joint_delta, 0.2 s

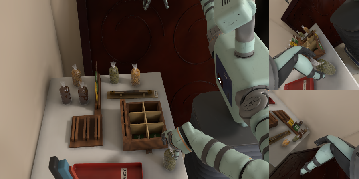R joints -35 94 97 120 145 -119 72, 334 -395 349, 0 0 -100, 100 0 0, 81, tips 13 -10 103, 18 89 104, 3 90 105. L joints 61 102 -53 139 124 -48 -16, 360 212 101, 0 0 -100, -26 96 0, 58, tips 12 -4 105, 18 -75 105, 4 -75 105. Torso joints 166. Base. Camera 545 837 923, -7 -76 -65, -100 9 0

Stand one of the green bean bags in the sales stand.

R500500500500500499500500 L476477483498438519511499t500500500i500500500m500500500 B500500500
